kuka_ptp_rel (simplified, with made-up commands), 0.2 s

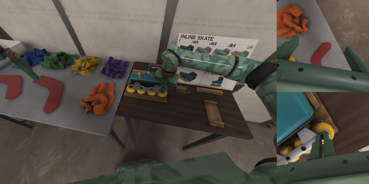R joints 84 44 -84 104 -137 107 66, 484 -208 880, 0 -1 -100, -66 -75 1, 6. L joints 146 66 -116 118 155 -120 117, 398 320 1108, 0 0 -100, -45 89 0, 110. Torso joints 289. Base. Camera 159 -12 1316, 60 -10 -80, -16 -99 0

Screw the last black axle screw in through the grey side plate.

R: PTP_REL {A1 -3.18, A2 -0.28, A3 4.15, A4 0.22, A5 -3.45, A6 3.47, A7 22.59}
R: GRIP(0.3)
